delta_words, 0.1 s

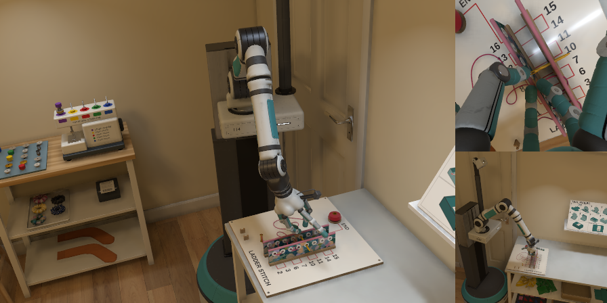R 151 1002 1274, 33 95 3, -89 31 -34, 15, tips 0 -16 147, 113 -37 129, 9 13 147, -9 13 147, -113 -37 129. Base. Camera 1095, -4 48 88, 100 9 0

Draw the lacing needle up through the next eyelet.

R right 7 down 2 near 33 tipaway 5 ccw 10 tipright 1 open 1t500500500i500500501m499499500r501499500l500500500
